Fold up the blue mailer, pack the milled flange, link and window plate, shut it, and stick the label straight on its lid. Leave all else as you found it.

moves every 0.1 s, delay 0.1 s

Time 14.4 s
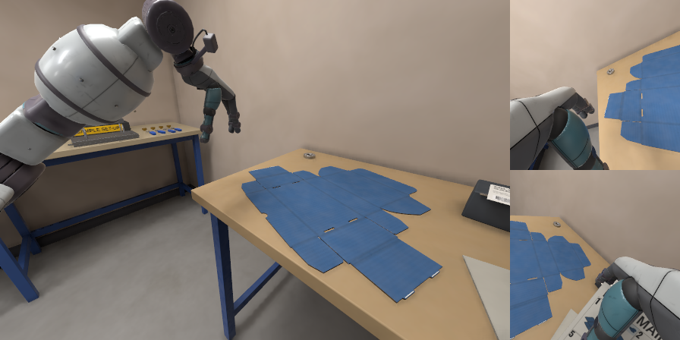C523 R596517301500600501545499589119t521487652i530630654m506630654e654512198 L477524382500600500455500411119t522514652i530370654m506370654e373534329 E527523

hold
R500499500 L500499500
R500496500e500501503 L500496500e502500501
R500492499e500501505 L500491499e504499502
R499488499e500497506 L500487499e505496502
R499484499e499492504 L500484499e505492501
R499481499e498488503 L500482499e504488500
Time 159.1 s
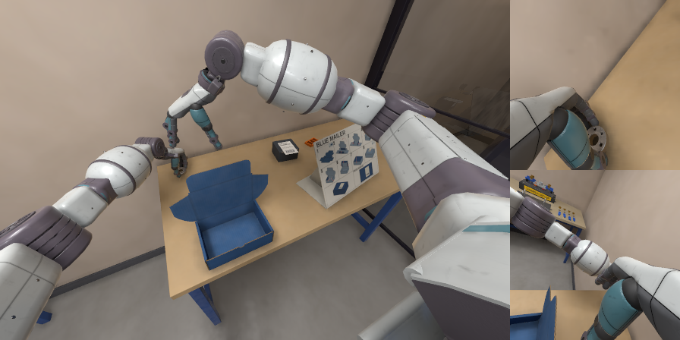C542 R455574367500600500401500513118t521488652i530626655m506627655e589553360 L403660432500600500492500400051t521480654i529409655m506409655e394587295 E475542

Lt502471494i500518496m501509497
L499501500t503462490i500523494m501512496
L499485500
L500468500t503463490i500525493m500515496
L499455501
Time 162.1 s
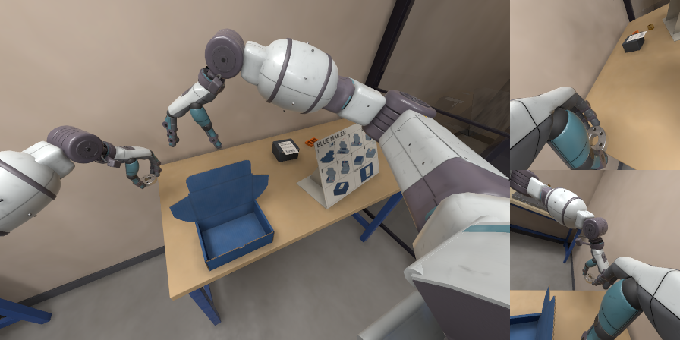C542 R455573366500600500401500513118t521488652i530626655m506627655e589553359 L400620373499600501467501406047t522479653i531412655m506410655e349576245 E475542

L521493441498508499500e485494459
L525495443499508499500e488494462
L527496443499509499500
L528498442498509499500
L529497443498508499500
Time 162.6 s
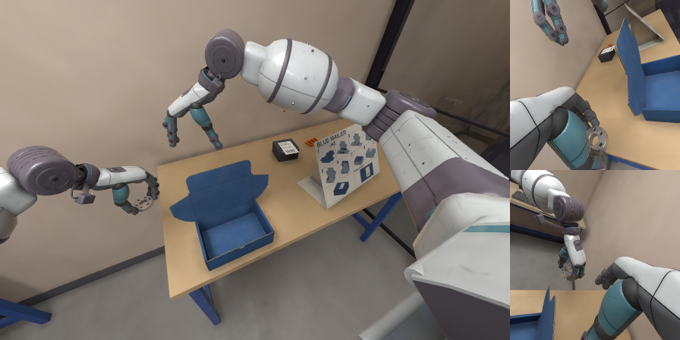C542 R455574366500600500401500513118t521488652i530626655m506627655e589553359 L413616339499600501452501412047t522479653i530412655m506410655e341572219 E475542

L532498449499508499500
L536500457499507499500e498497485
L543502473499500499500e502504505
L550504489499493500500e507514526
L556506503499489500500e514524547
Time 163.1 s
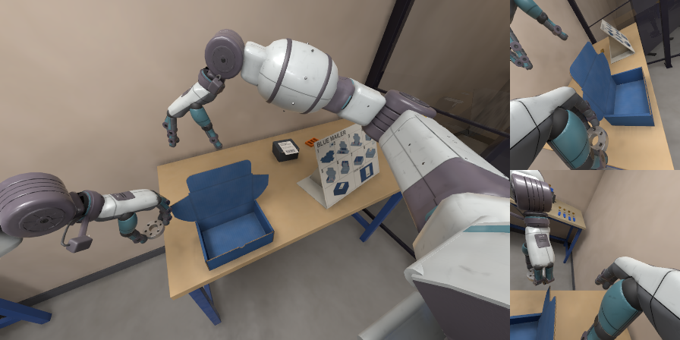C542 R455573366500600500401500513118t521488652i530626655m506627655e589553360 L431616321500600501448501415047t522479653i530412655m506410655e340572213 E475542

L560506512499488500500e521530560
L562507516500488500500e529532567
L561507517500487500500e536532568
L559509518500485500500e543532567
L557511520501482500500e550532566
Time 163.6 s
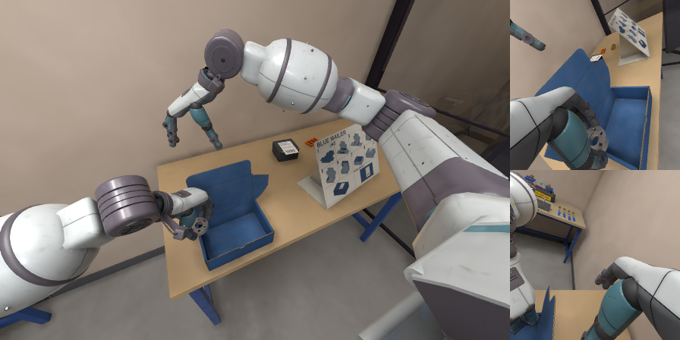C542 R455574366501600500401501513118t521488652i530626655m506627655e589553359 L463620327500600499469499405047t522479653i530412655m506410655e353587243 E475542

L555513522501480501500e557531563
L554515523501479501500e562530558
L552516524501478501500e565527551
L547520523501479501500e563524542
L533528520501485501500e545520523
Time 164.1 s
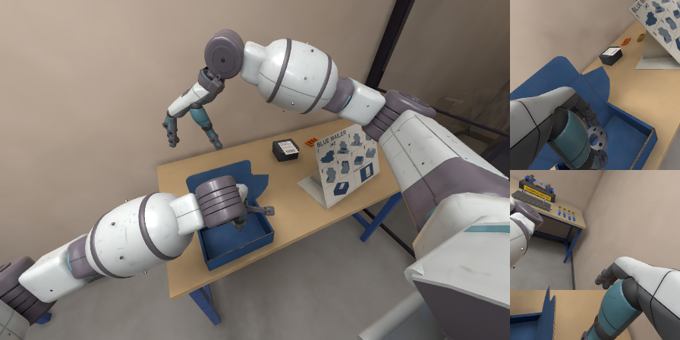C542 R455574366501600500401501513118t521488652i530626655m506627655e589553359 L491628339501600499507499400047t522479653i530412655m506410655e383603274 E475542

L516537516501492501500e524518505
L503542511e508516493
L498543506500499500500e500515487
L497542503e498514485
L499539501e498513486
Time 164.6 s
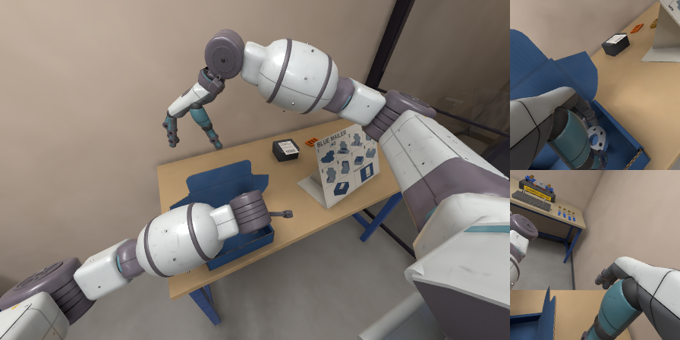C542 R455573366500600500401500513118t521488652i530626655m506627655e589553359 L498650346500600499518499402047t522479653i530412655m506410655e396614277 E475542

L500532500e499511488
L499523500e499508491
L498511501e498503495
L499505499
L499504499500500500500
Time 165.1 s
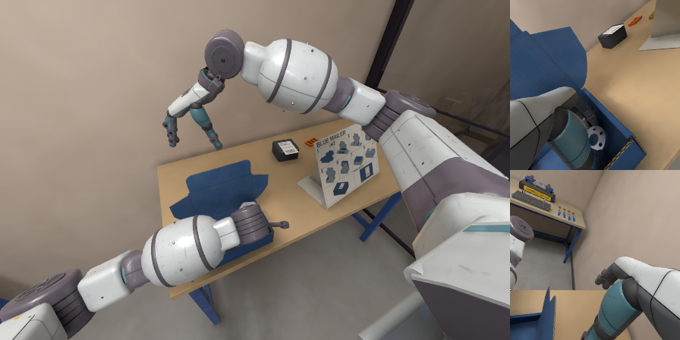C542 R455574367500600500401500513118t521488652i530626655m506627655e589553360 L497659346500600500518500402047t522479653i530412655m506410655e396617274 E475542

hold
L500500501
hold
hold
hold
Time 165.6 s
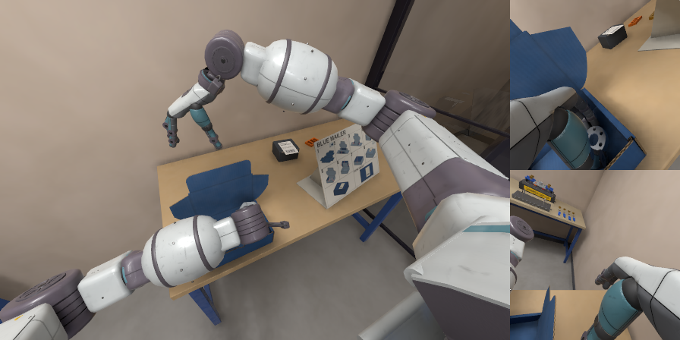C542 R455574366500600500401500513118t521488652i530626655m506627655e589553359 L498659346500600500518500402047t522479653i530412655m506410655e396617273 E475542

Lt502475495i499515496m501510497
Lt501490499i499506499m500504499
Lt500501500i500499500m500499500
hold
Li500499500
Lt500500499i500499500m500499500
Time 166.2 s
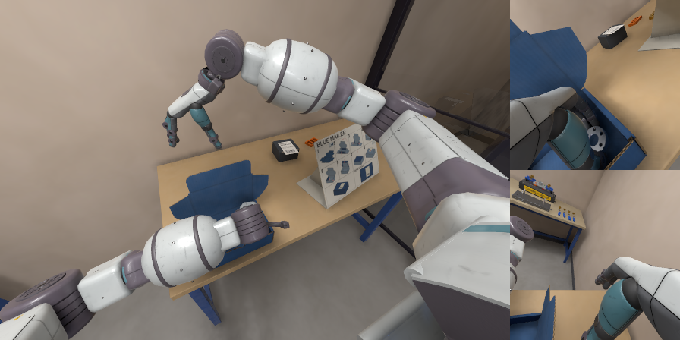C542 R455574366500600500401500513118t521488652i530626655m506627655e589553359 L497659346500600500518500402051t522481653i530410655m505409655e396617274 E475542

Lt500501500i500498500m500498500
Lt500505500i500492500m500493500
Li500490500
Lt499501500i500491500m500494500
Lt499498500i500496500
Lt500497500i500501500m501498500
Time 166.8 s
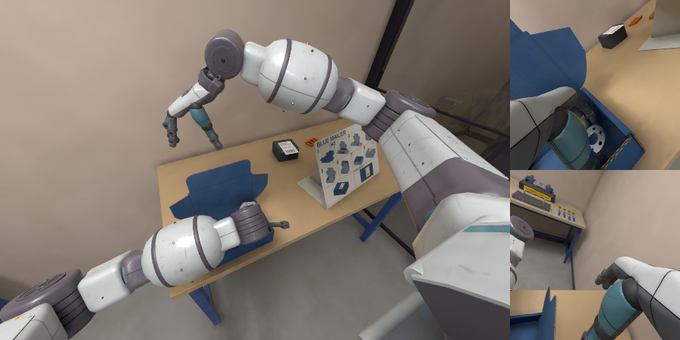C542 R455574366500600500401500513118t521488652i530626655m506627655e589553359 L497659346500600500518500402063t521484653i530400655m505401655e396617274 E475542

Lm501499499
Li500502500
L500499500t500499500
L500484499t500498500i500501500
L499465499t500494500i500503500m500502501e498487510
L501452497t500491499i500506499m500503500e499482515
L502450494t500501500i499500500m499501501e501482517
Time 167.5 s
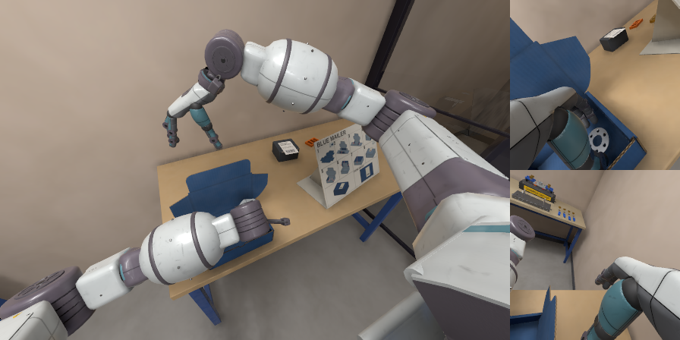C542 R455573367500600500401500513118t521488652i530626655m506627655e589553359 L497649346500600501518501402056t522479653i530403655m506401654e395613277 E475542

L503453488499501500500i500498500e501485515
L501456484500503500500e498486512
L491463483500511500500e481482499
L478472483501521500500e459477483
L468476484502527500500
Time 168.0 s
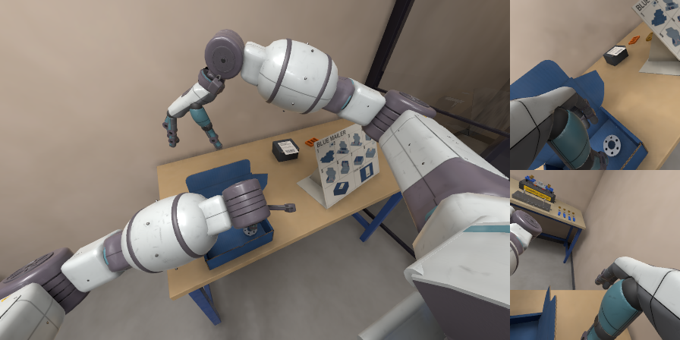C542 R455574366500600500401500513118t521488652i530626655m506627655e589553359 L495627339500600501507501400059t522481653i530403655m505402655e386603278 E475542

L463479484501528500500
L460478485501527499500
L458477485501525499500
L454476485501519499500e450466447
L449475484501512498500e455466444
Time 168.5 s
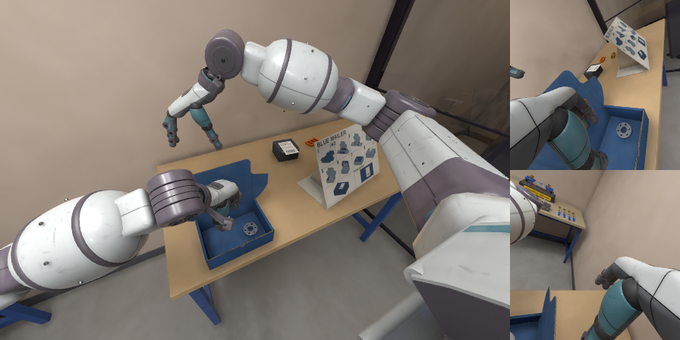C542 R455574366500600500401500513118t521488652i530626655m506627655e589553359 L475615331501600505460505408059t522481653i530403655m505402655e359587255 E475542

L444473484500508498500e459466440
L441474484500507498500e464467438
L440471484500506499500e469466436
L441472484500506499500e476467436
L444472489500506499500
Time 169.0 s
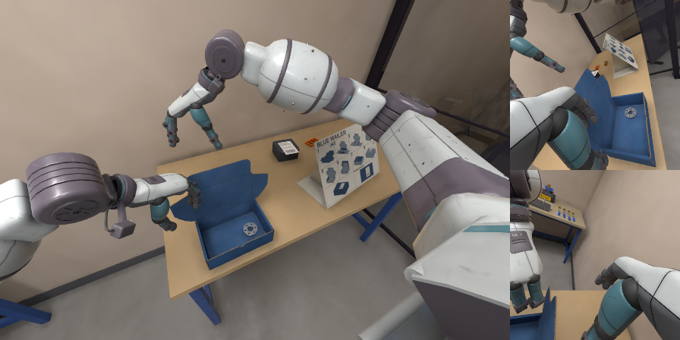C542 R455574366500600500401500513118t521488652i530626655m506627655e589553359 L449602323503600507449507415059t522481653i530402655m505402655e343573229 E475542

L447474495500506499500t500501500
L452476507500504499500t500505500i500496500m500497499
L459477521t500508500i500492500m500493499
L468479537500499499500t500510500i500490500m500490500
L475481549501497499500t500511500i500489500m501489500
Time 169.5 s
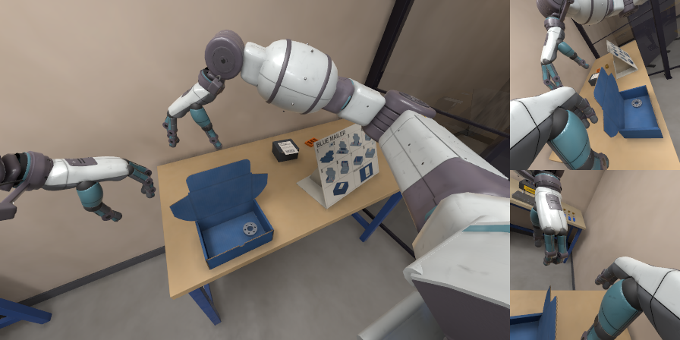C542 R455574367500600500401500513118t521488652i530626655m506627655e589553360 L420587326506600508442510419070t522487653i530397655m505397654e338562213 E475542

L479482556501496500500t500511500i500489500m501489500e505498540
L481481558501496500500t500511500i500489500m500489500e507496544
L481481559502496500500t500511500i500489500m500489500e509496545
L481482559502496500500t500508500e511496544
L481482559502496500500e513495544
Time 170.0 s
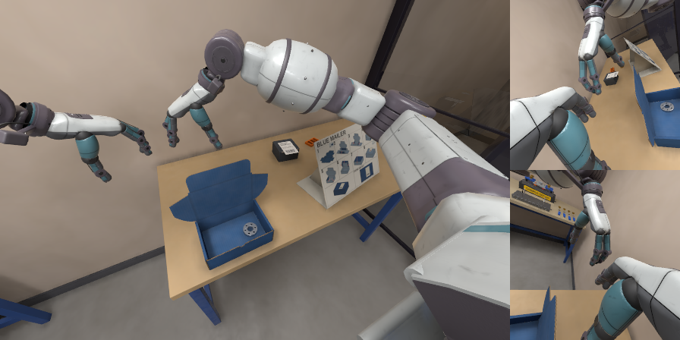C542 R455574366500600500401500513118t521488652i530626655m506627655e589553359 L410578352507599509447512416102t521503653i530381655m506381655e341561230 E475542

L482481557503496500500e515493542
L488488539e510495528
L496496516
L499500502501499501500
hold
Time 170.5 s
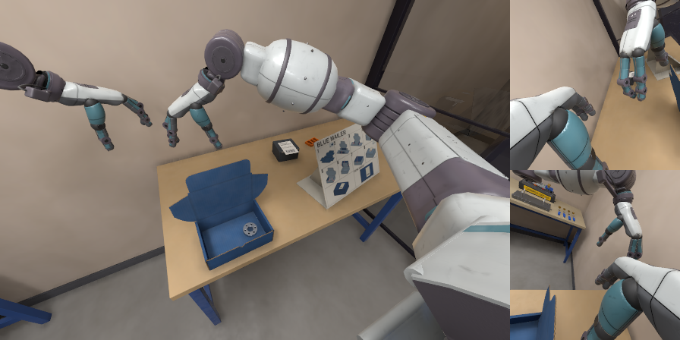C542 R455574366500600500401501513118t521488652i530626655m506627655e589553359 L403571375508599511451513414109t521507653i530377655m506377654e346559247 E475542

hold
B500499500
B501497500
B501495500
B502493500
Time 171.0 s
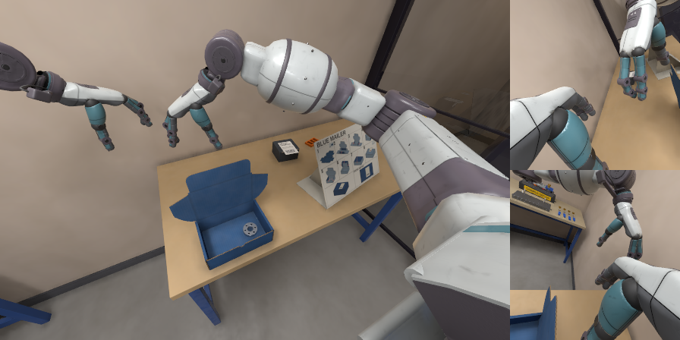C542 R455574366500600500401500513118t521488652i530626655m506627655e589553360 L403571375507599512451514414109t521507653i530377655m506377654e347559248 E475542

B502491500
L501500500 B503489500
B503487500
B503485500
B504482500
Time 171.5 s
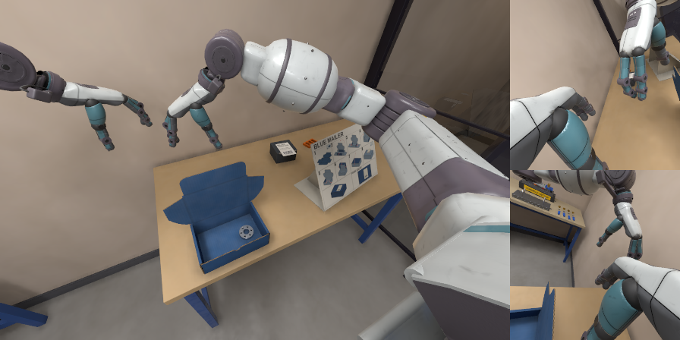C542 R455573366500600500401500513118t521488652i530626655m506627655e589553360 L403571375507599512451514414109t521507653i530377655m506377654e347559248 E475542

B505480500
B505479500
B505477500
B506475501
B506473501
